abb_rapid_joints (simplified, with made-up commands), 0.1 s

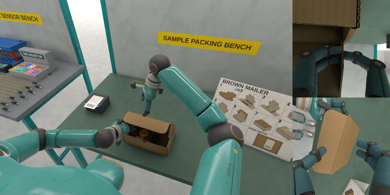R joints 86 31 -43 88 81 -100 49, 492 14 261, 6 27 -96, 93 33 15, 66, tips 0 -42 142, 12 41 142, -12 41 142. L joints 44 38 -56 122 -9 -85 -16, 506 108 105, 87 0 -49, 0 100 -1, 0, tips 0 9 129, 12 -5 130, -12 -5 130. Torso joints 476. Base. Camera 22 -185 752, 70 29 -65, 37 -93 -1
T_ROB_R: MoveAbsJ [85.8,30.5,-43.4,87.6,80.7,-99.9,48.5], v10, fine, tool0;
T_ROB_R: g_MoveTo 65.6;
T_ROB_R: Set_thumb [0.0,-41.7,141.8];
T_ROB_R: Set_index [11.5,41.1,142.3];
T_ROB_R: Set_middle [-11.5,40.9,142.4];
T_ROB_L: MoveAbsJ [43.6,38.3,-56.3,122.2,-9.1,-84.9,-15.5], v10, fine, tool0;
T_ROB_L: g_MoveTo 0.0;
T_ROB_L: Set_thumb [0.0,9.5,129.1];
T_ROB_L: Set_index [11.5,-5.1,130.3];
T_ROB_L: Set_middle [-11.5,-5.3,129.7];
Set_torso [475.6];
Set_base [0.0,0.0,0.0];

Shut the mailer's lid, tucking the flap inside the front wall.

T_ROB_R: MoveAbsJ [88.0,25.7,-45.0,80.3,80.8,-101.4,55.5], v300, fine, tool0;
T_ROB_R: Set_thumb [0.0,-41.0,141.1];
T_ROB_R: Set_index [11.5,40.4,142.1];
T_ROB_R: Set_middle [-11.5,40.8,142.5];
T_ROB_L: MoveAbsJ [43.7,38.2,-56.3,122.1,-8.9,-85.0,-15.5], v20, fine, tool0;
T_ROB_L: Set_thumb [0.0,-4.4,119.1];
T_ROB_L: Set_index [11.5,7.9,119.2];
T_ROB_L: Set_middle [-11.5,3.7,125.7];
Set_base [0.1,0.1,0.0];
